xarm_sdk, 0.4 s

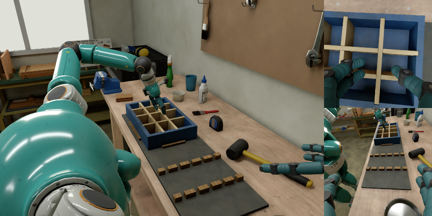R 460 -241 306, -17 87 -46, 99 13 -11, 126, tips 0 -75 146, 12 74 147, -12 74 147. L 427 419 148, 35 6 -94, 2 -100 -6, 44, tips 0 31 145, 12 -30 146, -12 -30 146. Base. Camera 45 -535 637, 34 84 -43, 92 -38 -1
right.set_servo_cartesian([460.4, -241.1, 306.0, -166.9, -61.8, 86.1])
right.set_gripper_position(850)
right.move_thumb(0.0, -74.9, 145.6)
right.move_index(11.5, 73.6, 146.7)
right.move_middle(-11.5, 73.6, 146.7)
left.set_servo_cartesian([427.2, 419.0, 147.8, -176.3, -20.4, -0.2])
left.set_gripper_position(296)
left.move_thumb(0.0, 31.3, 144.8)
left.move_index(11.5, -29.7, 146.3)
left.move_middle(-11.5, -29.7, 146.3)
base.move(0.0, 0.0, 0.0)

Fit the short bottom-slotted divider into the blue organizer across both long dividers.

right.set_servo_cartesian([460.6, -241.1, 305.4, -166.8, -61.8, 86.1])
left.set_servo_cartesian([405.9, 420.0, 201.0, -175.8, -20.1, -0.3])
left.set_gripper_position(300)
left.move_thumb(0.0, 31.9, 144.6)
left.move_index(11.5, -30.2, 146.2)
left.move_middle(-11.5, -30.2, 146.2)
